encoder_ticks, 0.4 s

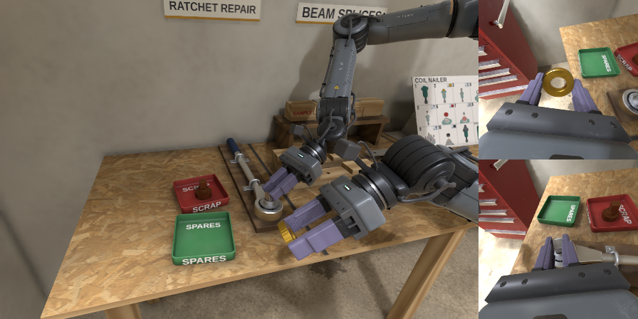R joints 82 23 -126 95 6 -38 -78, 593 16 85, 72 46 -53, 54 -84 0, 19. L joints 7 9 -25 112 48 -61 151, 579 220 146, 80 16 -58, 3 -97 -23, 56. Torso joints 434. Base. Camera 667 516 443, 1 -88 -48, -100 -3 4
2984,2306,613,3126,2118,1621,1166,19,2126,2147,1763,3325,2593,1357,3764,56,434,0,0,2048

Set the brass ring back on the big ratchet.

2950,2317,644,3115,2122,1625,1128,0,2124,2146,1764,3325,2590,1359,3766,47,435,0,0,2048
